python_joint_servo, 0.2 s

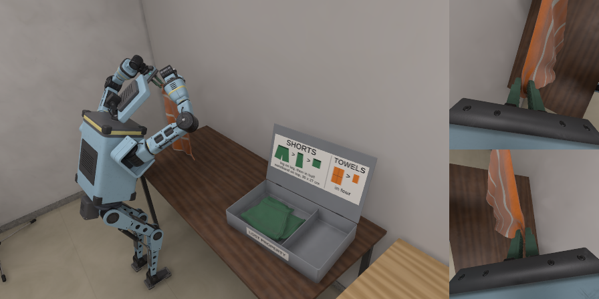R joints 140 32 -60 95 96 -101 -27, 483 -118 579, 50 31 -81, 85 1 53, 7. L joints 151 37 -76 96 104 -92 -27, 483 126 577, 51 -29 -81, -85 -2 -53, 15. Torso joints 428. Base. Camera -434 -1670 1267, 52 67 -53, 75 -65 -9
right.servo_j([2.450, 0.561, -1.046, 1.657, 1.678, -1.765, -0.470])
right.gripper.move(0.007)
left.servo_j([2.637, 0.639, -1.318, 1.669, 1.816, -1.601, -0.476])
left.gripper.move(0.015)
torso.move(0.428)
base.move(0.000, 0.000, 0.000)

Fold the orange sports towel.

left.servo_j([2.637, 0.640, -1.318, 1.670, 1.815, -1.602, -0.476])
left.gripper.move(0.008)
